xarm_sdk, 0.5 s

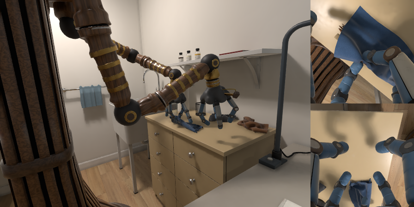R 625 -287 250, 20 0 -98, -69 71 -14, 80, tips 0 -50 179, 49 0 179, 0 49 178, -49 0 178. L 619 37 199, 0 0 -100, 100 4 0, 5, tips 0 14 176, 116 0 177, 0 -11 174, -126 0 173. Base. Camera 0 -781 494, 48 86 -18, 86 -50 -7
right.set_servo_cartesian([624.8, -287.1, 249.6, -171.6, 8.1, -134.4])
right.set_gripper_position(347)
right.move_thumb(0.0, -50.0, 178.7)
right.move_index(49.3, -0.5, 178.7)
right.move_middle(0.1, 49.3, 178.5)
right.move_ring(-49.4, -0.1, 178.4)
left.set_servo_cartesian([618.7, 36.6, 199.3, -179.9, -0.1, 92.6])
left.set_gripper_position(21)
left.move_thumb(0.0, 13.9, 176.0)
left.move_index(116.3, 0.1, 176.9)
left.move_middle(0.1, -10.6, 174.1)
left.move_ring(-125.6, 0.4, 173.0)
base.move(0.0, 0.0, 0.0)

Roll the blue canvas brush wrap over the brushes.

right.set_servo_cartesian([624.7, -287.3, 249.5, -171.6, 8.1, -134.4])
right.move_thumb(0.0, -50.1, 178.7)
right.move_index(48.9, -0.5, 178.4)
right.move_middle(0.1, 49.0, 178.1)
right.move_ring(-49.5, -0.1, 178.4)
left.set_servo_cartesian([618.4, 36.3, 206.4, -179.8, 0.0, 92.5])
left.set_gripper_position(0)
left.move_thumb(0.0, 11.9, 175.0)
left.move_index(115.9, 0.1, 177.0)
left.move_middle(0.1, -7.7, 172.5)
left.move_ring(-120.0, 0.4, 175.9)
base.move(0.2, -0.1, 0.0)
